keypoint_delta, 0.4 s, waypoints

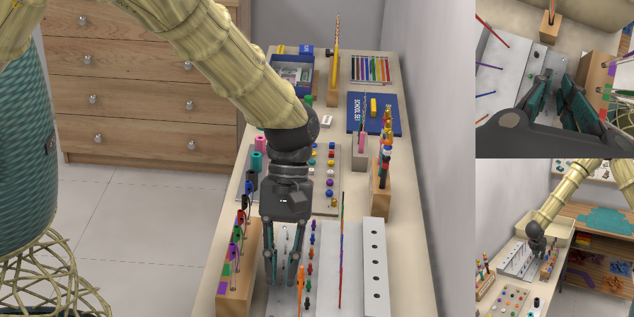R 67 696 797, -6 90 -42, -99 0 15, 18. Camera 744, 0 52 85, 100 0 0

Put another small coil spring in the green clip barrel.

R499503500501500500501500500
